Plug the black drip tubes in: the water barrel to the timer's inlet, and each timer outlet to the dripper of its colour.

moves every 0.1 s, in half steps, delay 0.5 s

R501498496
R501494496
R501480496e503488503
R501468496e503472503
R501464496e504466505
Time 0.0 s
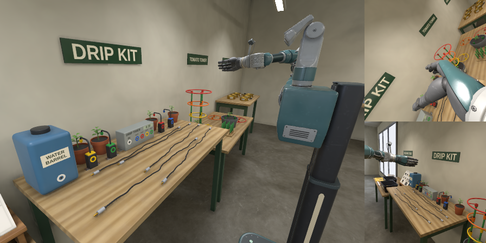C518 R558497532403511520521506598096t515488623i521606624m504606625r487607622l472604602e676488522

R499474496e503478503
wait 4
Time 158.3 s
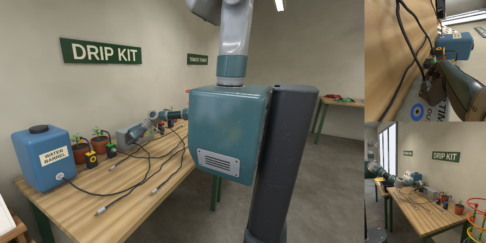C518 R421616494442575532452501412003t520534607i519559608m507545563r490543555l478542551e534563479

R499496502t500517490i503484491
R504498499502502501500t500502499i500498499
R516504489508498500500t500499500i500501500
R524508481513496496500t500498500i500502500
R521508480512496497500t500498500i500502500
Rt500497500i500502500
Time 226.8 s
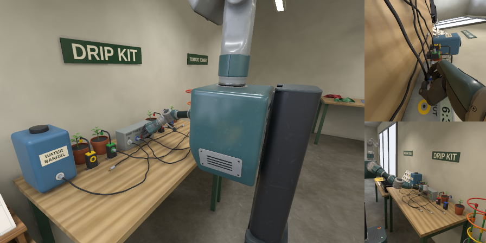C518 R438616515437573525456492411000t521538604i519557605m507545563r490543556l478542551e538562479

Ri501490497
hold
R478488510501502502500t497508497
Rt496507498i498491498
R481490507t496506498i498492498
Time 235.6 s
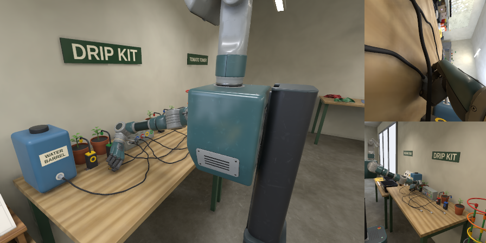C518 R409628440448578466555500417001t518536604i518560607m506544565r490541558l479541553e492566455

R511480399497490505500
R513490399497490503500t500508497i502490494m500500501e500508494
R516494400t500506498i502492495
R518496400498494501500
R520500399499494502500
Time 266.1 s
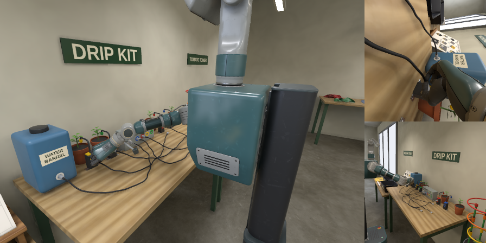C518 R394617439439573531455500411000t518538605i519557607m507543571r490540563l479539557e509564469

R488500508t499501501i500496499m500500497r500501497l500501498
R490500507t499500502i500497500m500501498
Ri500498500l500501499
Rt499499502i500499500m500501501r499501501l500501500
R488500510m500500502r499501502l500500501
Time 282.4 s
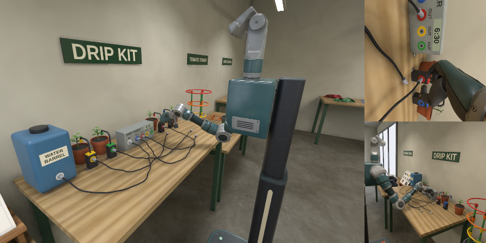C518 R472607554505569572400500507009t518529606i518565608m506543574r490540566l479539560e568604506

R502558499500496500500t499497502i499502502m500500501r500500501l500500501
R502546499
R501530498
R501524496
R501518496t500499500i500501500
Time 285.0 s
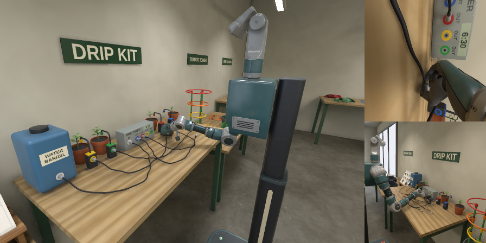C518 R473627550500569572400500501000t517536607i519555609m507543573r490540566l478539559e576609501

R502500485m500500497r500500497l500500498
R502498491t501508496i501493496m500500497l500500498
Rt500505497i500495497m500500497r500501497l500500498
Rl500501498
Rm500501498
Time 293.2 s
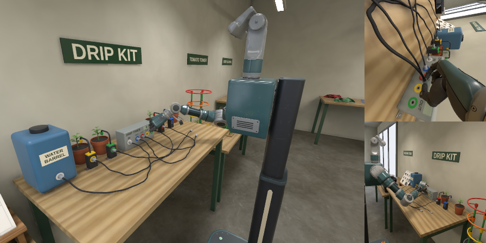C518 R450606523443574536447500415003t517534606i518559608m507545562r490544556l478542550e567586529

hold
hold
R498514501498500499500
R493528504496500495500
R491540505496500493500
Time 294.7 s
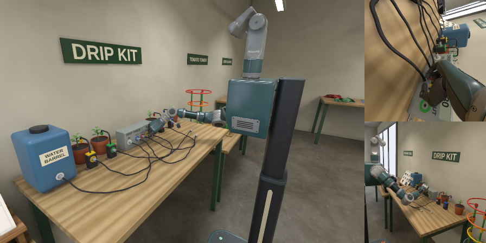C518 R447617525448579532447500415003t517534606i519559608m507545563r490543555l478542550e563587527

R492496502499504498500
R490496503499504498500
R490498503
R493498504
R493498504
R495498504
R494498502
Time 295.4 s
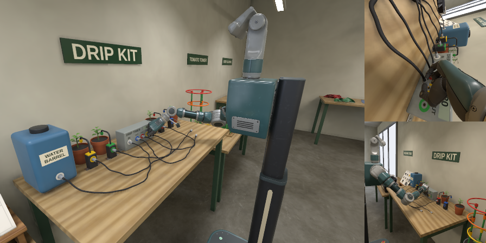C518 R446616526449579533446500416003t517534606i519559608m507545563r490543555l478542550e561586527

R496498501t502508496
R497498503
Rt502510495i501488493
R499498502t502513494i502487492
Rt501515493i503485491
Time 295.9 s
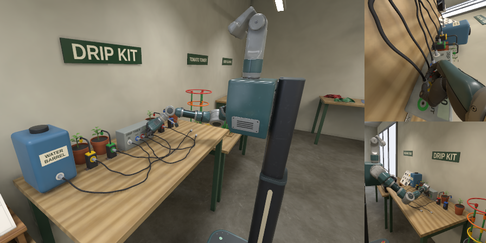C518 R444616527449580533446500416003t517534606i519559608m507545563r490543555l478542550e559586527

Rt502517491i504483489
Rt501518490i503481487
Rt502522486i504477483r500500501
R497498503502500501500t503525484i506475481
R493498506503500503500t503526483i506474480
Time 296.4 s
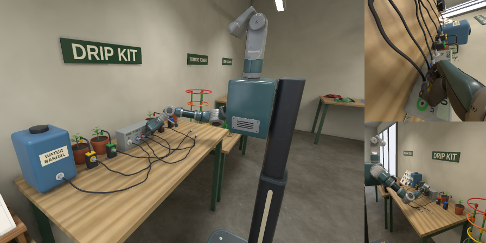C518 R443616527449580533446500416003t519534606i518559608m507545563r490543555l478542550e559585526

R492496508507502509500
R491494511507502510500
R493494510505502509500
R494494510
hold
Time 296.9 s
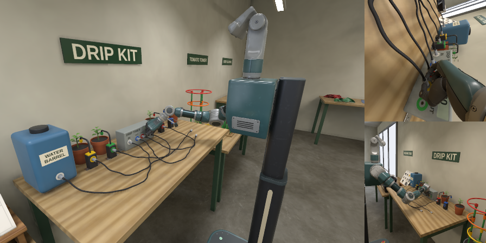C518 R443616527449579533446500416003t519534606i518560608m507545563r490543556l478542550e559585526

hold
hold
R501496502t501520487i505478485
R503498497500500500500t500507496i502492496
R512500492500496500500t500499500i500501500
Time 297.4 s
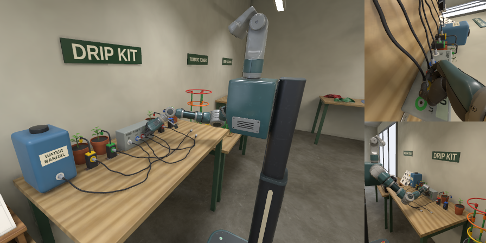C518 R442616528444575536446500416002t520535607i518560608m507545563r490543556l479542550e560587526

R521502486501490502500
R528504480501486502500t500498500i499502500
R526504480502486501500t501497500i500502499
R515502486502492501500t500498500m500500501r500499501l500500501
R504502493t499498500i500501500m500499505r500498504l501498504
Rm500499506r500500504l501497504
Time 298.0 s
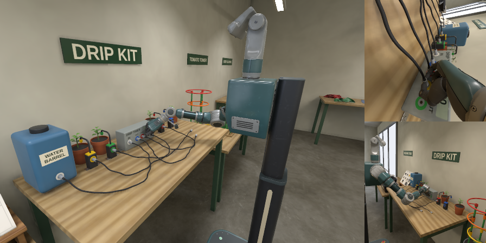C518 R443616527442574534449500414004t519534607i518561609m507545563r490543556l478542550e562587527

Rt498499500m500500506r500499504l500499504
Rt499500500m499500506l500499503
Rm499499505r500500502
Rt499503500i500497500m500499504r500499505l500499504
R499500498500498500500t500503499i500497499r500499504
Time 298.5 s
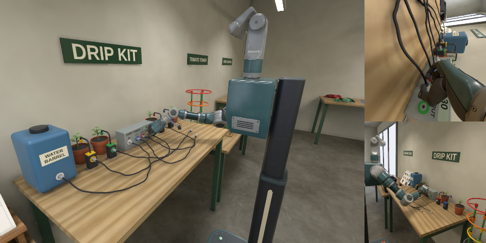C518 R446617525439573532454500411008t519531607i518563608m507544567r490542560l479540554e565588527

R498500501t501510495i502491495m500500499r500499501l500501501
Rt500503500i500497500m500501500r500500501l501501501
R499498498t500505497i501494497m500500499r500500499l501500499
R498498499t501512494i502488494m500500497r500500497l500500497
R496500499t502518489i504482489l500500497
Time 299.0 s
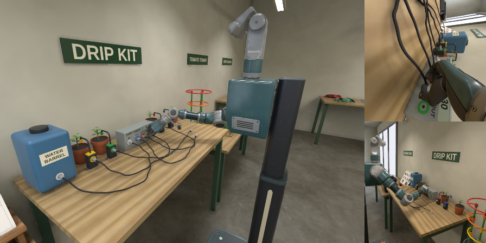C518 R446617525439573531455500411004t517533607i518561608m506543574r490541565l478539559e565588527

R492498502t502515491i503485491m500500497r500500497l501500497
R491496505t501512494i502488494m500500497r500500497l501501498
R490494507t500507497i501492497m500500497l501501498
R488492508t500504499i501494499m500500497r499500497l500500498
R484492509t500503499i501496499m500500497l500500498
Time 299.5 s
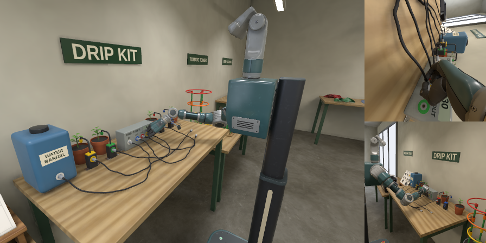C518 R446617525439573531455500411000t519539604i519555606m506543571r490540563l479539557e564588527

R484492511t499501500i500497500m500500497r500501497l500500498
R486494510t498500501i500498500m500501498l500501499
Rt498499502i500499500r500502499
Ri500499501m500500501r499501501l500500501
Rt498499502i500500501m500500503r500500503l500500502
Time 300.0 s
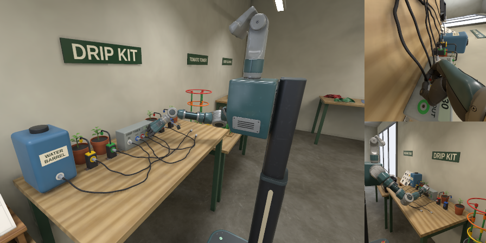C518 R445617525439574530455500410000t520538604i519555606m506543566r490540559l479540553e563587527

Rm500500504r500499503l500499503
R486494510495502504500m500500504r500499503
R483492513493502504500r500500502l501499502
R481492514504502501500
R479490514515502496500t498501501i500498501m500500499l501500500
R480492512506502498500t498502500m500500498r500501498l500501498
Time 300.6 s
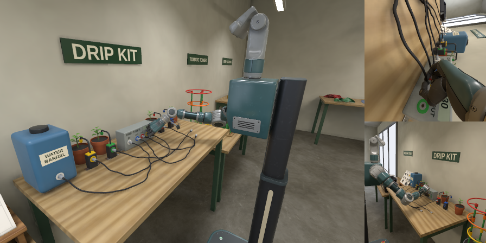C518 R444617526439574530455500410000t520538604i519556606m506544567r490541560l478540554e562587527

R483490513490502507500m500500497r500500497
R483490515479502514500r500500497l500501498
R483490515479502514500t498502500i499499502
R481488514497502503500
R479486514517502493500
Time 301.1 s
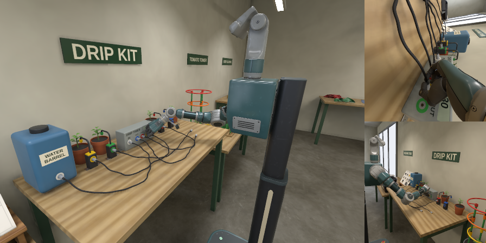C518 R443617526441574532455503411000t520536606i520555605m506544568r490541561l479540555e560586527

R480484516528502488500r500500501
R480484518525502491500
R480486518506502500500m500500501l500500501
R480486518486502510500
R480486518484502511500
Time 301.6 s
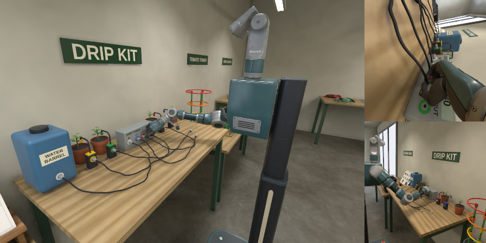C518 R443617526438574527455495411000t520536606i519555604m506544566r490541558l479541553e561587526

hold
hold
R494492508
R504496499t498500500i499502503m500500502r500500502l501499501
R507488496t498496501i499507503l500500502
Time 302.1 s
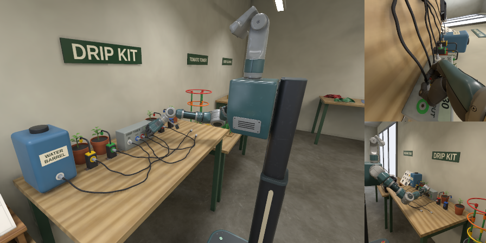C518 R443618526439574528456497410000t520536606i519555604m507544567r490541560l478541554e560587526

R509476495502500499500t498493500i498510502m500500502l500500503
R513456496504500499500t499493500i499510501m500500502r500500502l500500503
R518446497m500500502
R518452499503500497500i500502500m500500505r500500502
R514466498r499500502l500500501
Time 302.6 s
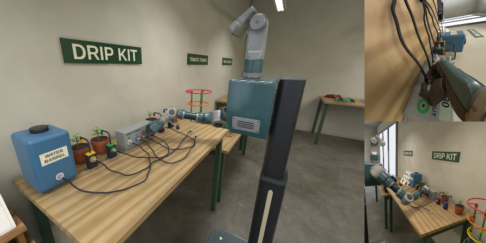C518 R444617526438573529455497411000t519535606i519557606m507544569r490541561l479540555e563587527

R508480498i500499500
R503488497r500500502l500499501
Rr500499501
Rr500499501
R499498498l501500500
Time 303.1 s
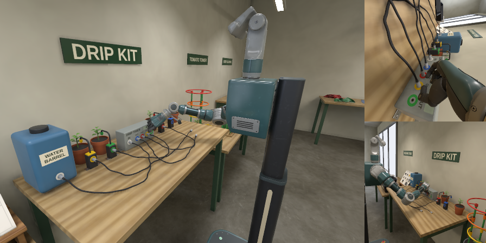C518 R447607526439573531455500411012t518528606i518566607m507543574r490541564l478540558e565584531

hold
R503498495502502499500t499498500i499502500
R515496487502510499500
R532492481502518501500
R549488482501528502500
R558488492501534502500
R560492508502538501500
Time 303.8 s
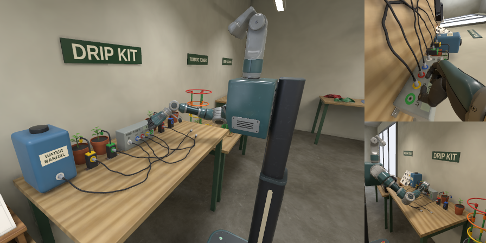C518 R448605526440573531455500411012t518527606i518566607m507544574r490540566l479539559e565584531

R559498525502538499500
R558502538502540499500
R558502544502540499500
R559502546502538501500
R559502548502538501500
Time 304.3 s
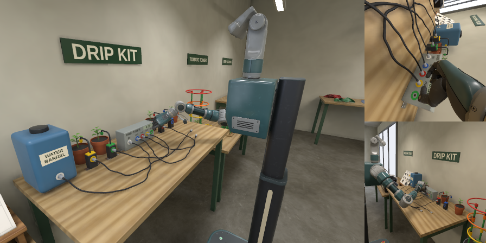C518 R460603525448572546434501425014t517526606i517567608m507544574r490540566l479539559e577588531

R559504546502538499500e539516483
R557504546502538499500
R557504546502538499500
R557502548504540499500
R557502548504538499500
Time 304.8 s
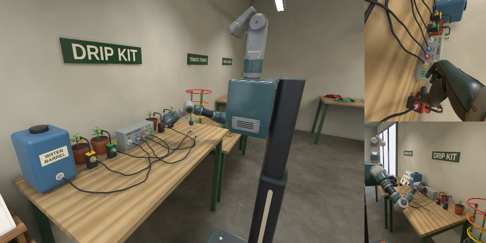C518 R476604537466572561413501451014t517526606i517567608m507544574r490540566l479539559e590591529

R557504546502538499500
R557502548502538501500
R557502548502538501500
R557502548504538499500
R557504548502540499500
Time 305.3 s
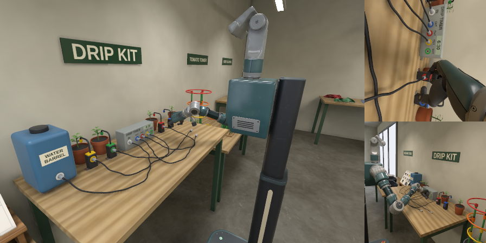C518 R491605551489571570401501483014t517526606i517567608m507544574r490540566l479539559e598594525

R555502549502540499500
R555504547502538499500
R547502541502530499500
R536500532502524499500
R524500520502516499500
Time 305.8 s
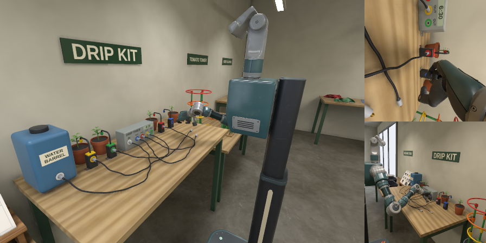C518 R507606564512570570401500517014t517526606i517567608m507544574r490540566l479539559e603596523

R515500510502510499500
R509500504502506499500
R504498501
hold
hold
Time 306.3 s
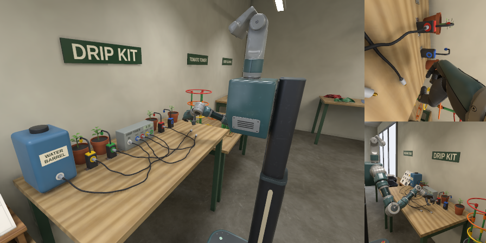C518 R518607574529570565409500541014t517526606i517567608m507544574r490540566l479539559e604596521

hold
R503522497500498500500
R504546499
R506564498500496500500
R506564498500496500500
R506558498
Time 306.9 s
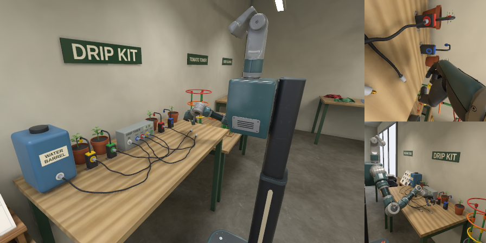C518 R519607575531569565410500543014t517526606i517567608m507544574r490540566l479539559e604596521

R501544498
R499532496
R501524498
R501518498
R501512498
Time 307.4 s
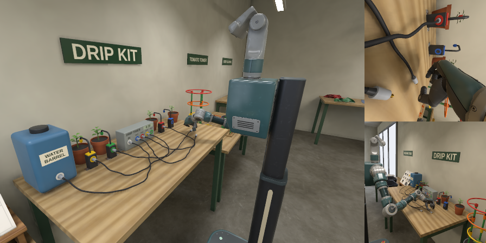C518 R520621575530569565409500541014t517526606i517567608m507544574r490540566l479539559e608599517

R499506496
R499504496
hold
hold
Rt501505501i501496501
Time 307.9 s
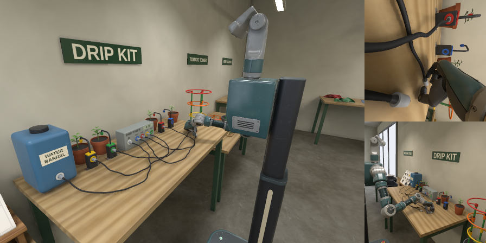C518 R520628576530569566409500541014t517526606i517567607m507544574r490540566l479539559e608600515

Rt501505500
Ri501495500
Ri501495500
Rt500501500i500495500
Rt500502500i500495500
Rt500502500i501495500
R503506497t500503500i501495500
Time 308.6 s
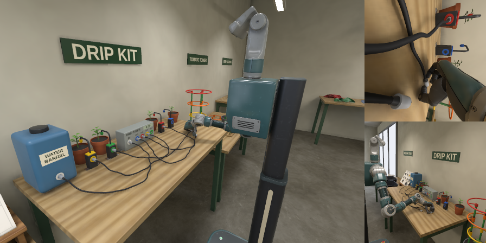C518 R520627576529569566409499541010t517530606i518566608m507544574r490540566l479539559e608600515

Rt500503500i501495500
Rt501502499i501496498m500500499
Rt501510494i502489493m500500497r500500498l500500498
Rt503517490i504482489r500500497
Rt503519489i504481488m500500497l501500497
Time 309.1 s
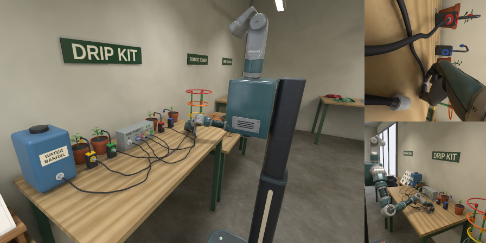C518 R520627576529569566409499541004t517533606i518561608m507544574r490540566l479539559e608600515

Rt503520488i504480488m500500497r500500497
Rm500500497r500500497l501501498
Rm500500497l500500498
Rm500500497r500500497l500500498
R503496495501498498500
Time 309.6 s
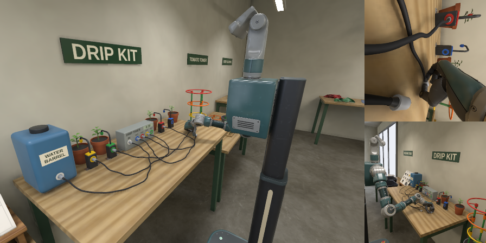C518 R520627576529569566409499541003t517534606i518560607m507544571r490540563l479539557e608600515

R502480493503496497500m500500497r500501497l500501498
R497456490507494496500
R491436484509492495500t502516490i503483489m500500497r500501498l500501498
R487432477512486497500t501512493i502487492m500500497r500501498l500501498
R486440471510474497500t500509495i501490494m500501498
R482450466510466497500r500501499l500501499
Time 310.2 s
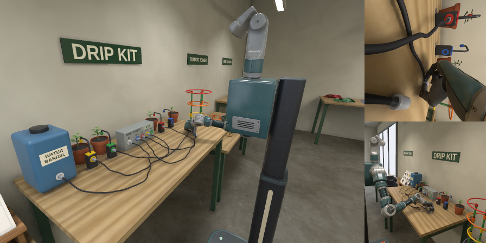C518 R520627575529569566409500541002t518534606i519560608m507544566r490540559l479540554e609600515

R481454462508462498500i502490495m500501500r500502499
R476460459508462500500
R473464456508462500500t501510495i502489494
R471472454506462500500t501509496i502491495
R470476452504462499500
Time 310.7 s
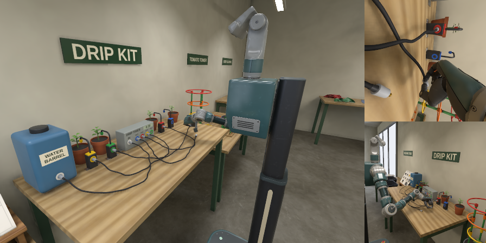C518 R517612571521562575404500527003t518534606i518559608m507544562r490542556l478541551e611595520

R468482451500462500500
R465486450498460501500
R463490450498460499500t502511494i502489493
R461494449498460499500t502513493i502487492
R459498449496462499500t502515492i503485491
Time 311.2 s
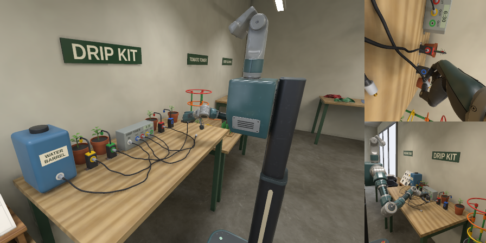C518 R509603561494557582400500493003t517534606i518559608m507545562r490543555l478542551e617588526

R459502451496462499500t502517490i503483489
R455504452495462497500t502519489i504482488
R449508452493462496500t502520488i504481487
R441514452490464493500t502519488
R437522451487464489500
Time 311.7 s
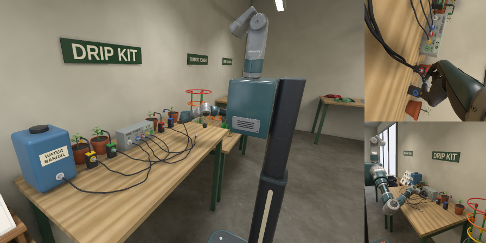C518 R499601548467557575409501460002t518534606i518559608m507545562r490543555l478542551e616581533

R431526455486464487500
R430528464486466487500
R427530477488472487500
R422532495487480485500
R422532509490488486500
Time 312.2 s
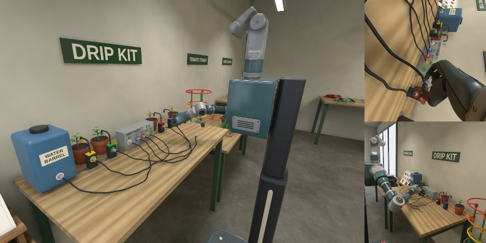C518 R485603535448564557426501432002t518535605i519559608m507545562r490543555l478542551e604577539

R427528520493492490500
R442522522496496493500
R461512517497498497500
R478506510
R487502506t503514492i503484490
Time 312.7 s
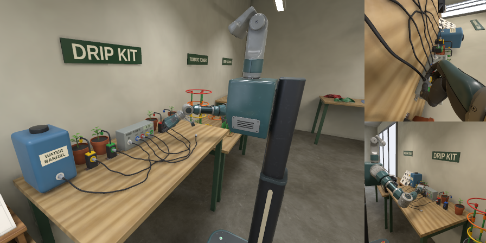C518 R465612530446576537445501417001t517536605i519559608m507545562r490543555l478542551e581577540

R492500502t502510495i502488493m500501499r499501499l500500499
R496500501t501507497i501491495
Rr499500500
Ri501491495m500499501l501500501
hold
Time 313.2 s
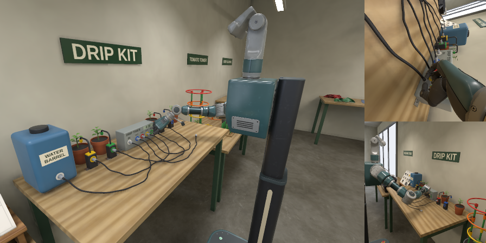C518 R453617534448579532447500415001t517536605i519559608m507545562r490543555l478542551e570577537

hold
R498502499498496494500
R494506502495492491500
R490504503496492493500
R490502503
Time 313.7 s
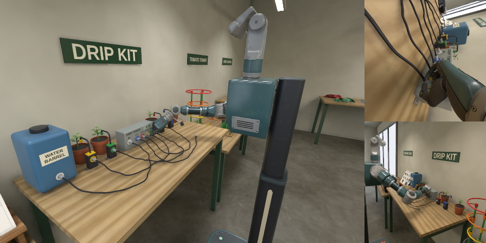C518 R453617535448579532447500415003t518534606i518559608m507545562r489543555l478542550e569577537

R492498502
R494498502
R494496502
R496492499
R496490501
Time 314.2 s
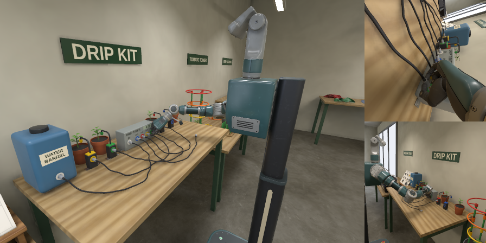C518 R451618536450582528451500413002t518534606i518559608m507545562r489543555l478542551e565576536

R496490501t501510495i502489494
R497492503t501513493i502487492
R497494503t501515492i503485490
Rt502517491i504483489
Rt502519489i504482487
